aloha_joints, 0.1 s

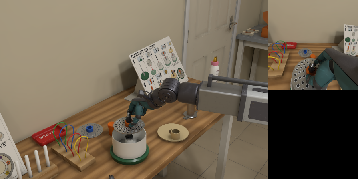R joints -18 90 108 -16 -46 66, 763 218 1028, 26 42 -87, 85 -52 0, 10, tips 16 25 122, 15 67 123, 7 32 70, -8 29 64, -17 31 56. Torso joints 691. Base. Camera 131 945 1635, 57 -69 -44, -77 -63 -2
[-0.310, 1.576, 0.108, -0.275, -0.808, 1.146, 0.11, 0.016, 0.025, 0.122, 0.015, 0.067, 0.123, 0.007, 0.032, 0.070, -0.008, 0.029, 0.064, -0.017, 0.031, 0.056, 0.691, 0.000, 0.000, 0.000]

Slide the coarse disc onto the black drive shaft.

[-0.291, 1.539, 0.108, -0.199, -0.751, 1.036, 0.00, 0.017, 0.039, 0.118, 0.017, 0.054, 0.120, 0.007, 0.032, 0.070, -0.008, 0.029, 0.063, -0.016, 0.031, 0.057, 0.691, 0.000, 0.000, 0.000]
